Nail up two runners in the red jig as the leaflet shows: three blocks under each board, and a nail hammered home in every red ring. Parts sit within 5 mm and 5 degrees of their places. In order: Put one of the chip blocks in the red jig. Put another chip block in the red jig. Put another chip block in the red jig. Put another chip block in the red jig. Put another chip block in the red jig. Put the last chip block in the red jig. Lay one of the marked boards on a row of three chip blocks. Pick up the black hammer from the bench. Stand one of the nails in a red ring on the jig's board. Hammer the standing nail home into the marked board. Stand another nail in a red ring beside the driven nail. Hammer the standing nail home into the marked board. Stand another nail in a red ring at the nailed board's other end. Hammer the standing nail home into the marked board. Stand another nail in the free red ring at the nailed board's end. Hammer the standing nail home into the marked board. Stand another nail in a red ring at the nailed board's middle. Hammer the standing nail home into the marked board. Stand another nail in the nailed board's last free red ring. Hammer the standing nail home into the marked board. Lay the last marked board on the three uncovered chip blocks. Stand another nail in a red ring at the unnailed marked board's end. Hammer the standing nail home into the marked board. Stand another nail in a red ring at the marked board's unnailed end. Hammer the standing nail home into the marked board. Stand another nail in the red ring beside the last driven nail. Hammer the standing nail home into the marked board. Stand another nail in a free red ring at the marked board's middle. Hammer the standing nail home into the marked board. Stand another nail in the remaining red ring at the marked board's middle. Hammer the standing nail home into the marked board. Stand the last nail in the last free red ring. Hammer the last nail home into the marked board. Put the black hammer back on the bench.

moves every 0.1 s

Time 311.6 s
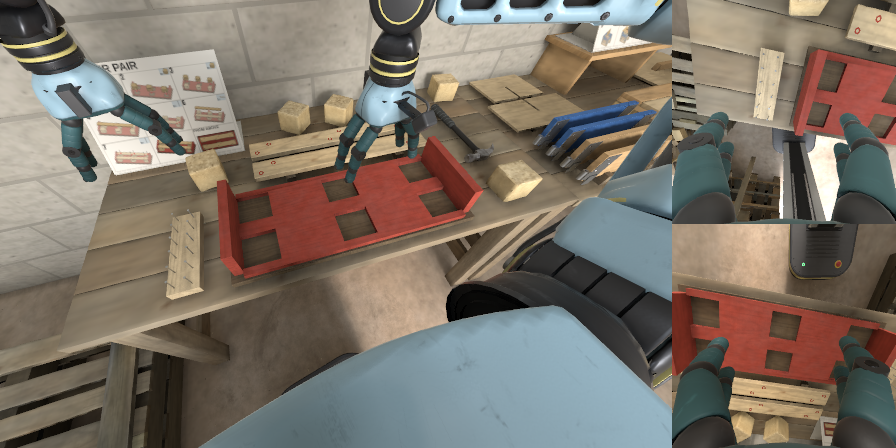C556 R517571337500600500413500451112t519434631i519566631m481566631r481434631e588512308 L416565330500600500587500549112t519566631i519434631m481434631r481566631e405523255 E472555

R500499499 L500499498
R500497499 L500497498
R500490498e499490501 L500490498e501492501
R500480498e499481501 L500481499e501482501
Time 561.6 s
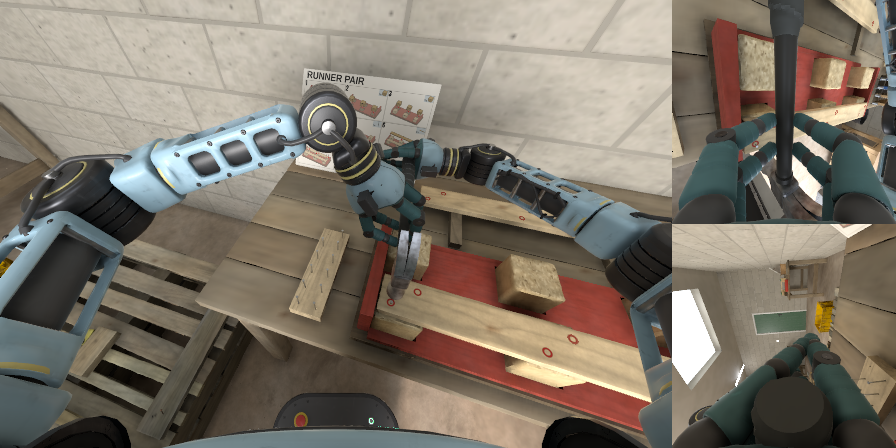C551 R523581369402504519503600493000t519521628i519530641m481508639r481490639e603565287 L528580314556582487580442484013t519515630i519486630m481486631r481515631e425554301 E500550

Rt500495503i500497500m500513502r500488502
Rt500468511i500510498m500526501r500472501
Rt500441510i500530493m500541496r500457496
Rt500424498i500533491m500545490r500460492
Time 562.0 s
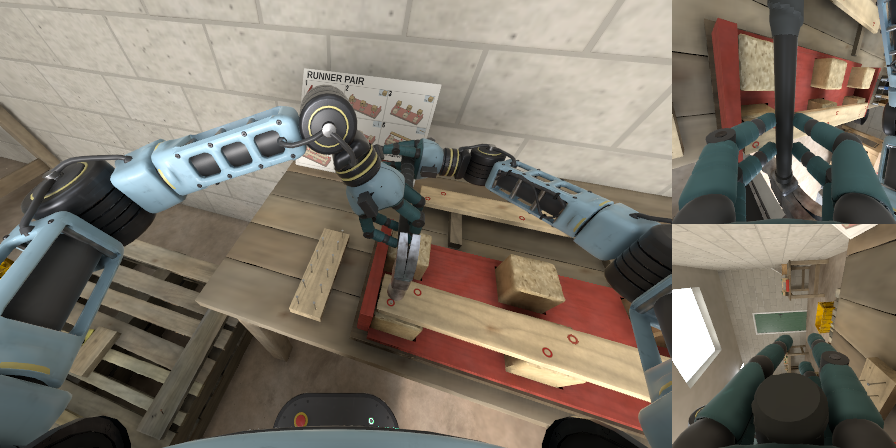C551 R523581369402504519503600495033t519491639i519540640m481532640r481466641e603565287 L528580314556582487580442484013t519515630i519486631m481486631r481515631e425554301 E500550

Rt500447494i500521493m500533491r500473493
Ri500513494m500519493r500481493
R499499499t500489496
Ri500505498
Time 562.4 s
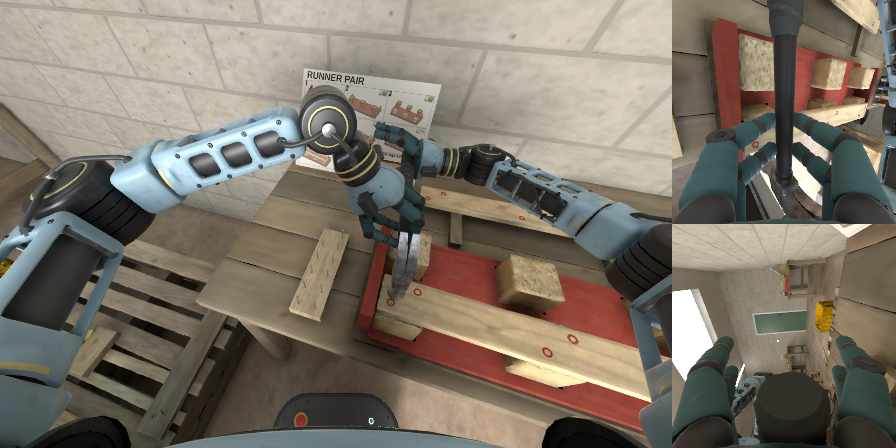C551 R523581369402504519503600493110t519437633i519564632m481565632r481436632e603565287 L528580314556582487580442484013t519515630i519486631m481486631r481515631e425554301 E500550

R499499498
R498499494502500500500
R496499489503500500500
R494499482505500500500e509499492
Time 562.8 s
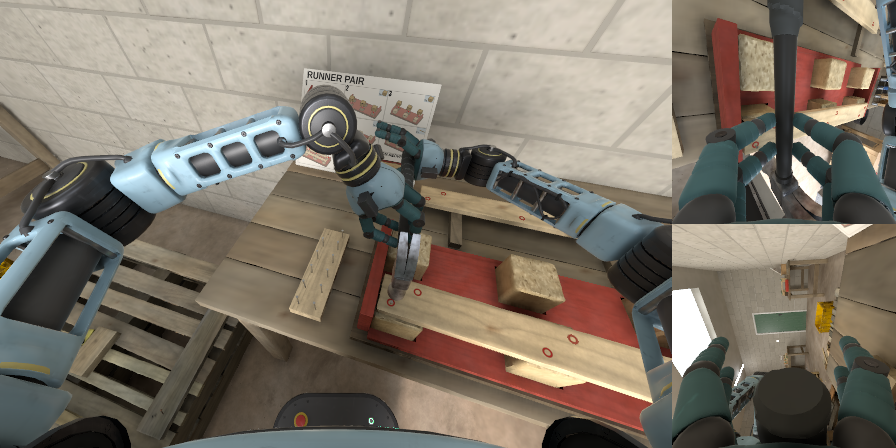C551 R523581367402504519503600495112t519434632i519566631m481566631r481434631e604565286 L528580314556582487580442484013t519515630i519486631m481486631r481515631e425554301 E500550

R493499480506500500500
R495499485
R497499492 Lt500476488i500535477
hold
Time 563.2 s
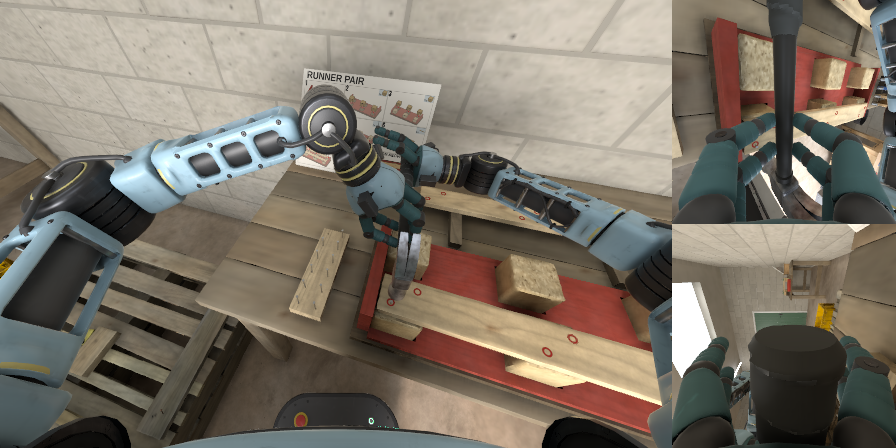C551 R521581363402503519503600500112t519434632i519566631m481566631r481434631e607565283 L528580314556582487580442484013t519515630i519486631m481486631r481515631e425554301 E500550

hold
hold
hold
Rt500509503i500495502m500496502r500505502
Rt500535509i500480507m500486506r500520507
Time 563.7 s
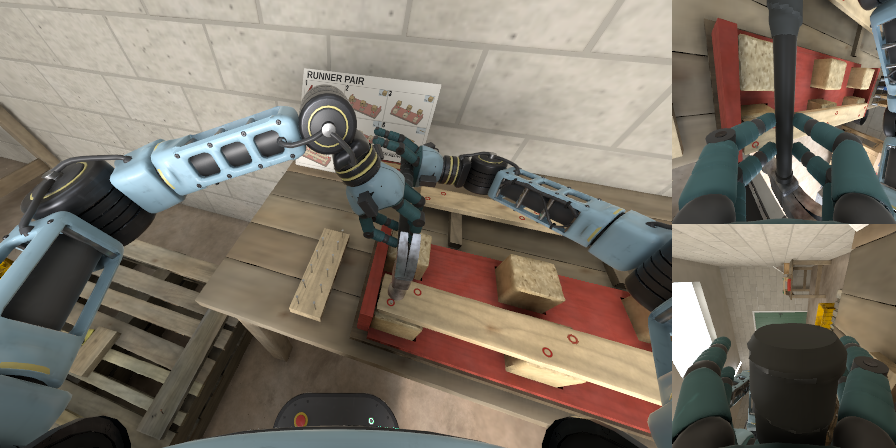C551 R521581362402503519503600500108t519440634i519564632m481564632r481436632e607565283 L528580314556582487580442484013t519515630i519486631m481486631r481515631e425554301 E500550

Rt500562505i500462509m500457509r500538509
Rt500579490i500452506m500452507r500548506
Rt500567478i500458501m500459503r500542501
Rt500539481i500476500m500475499r500524500
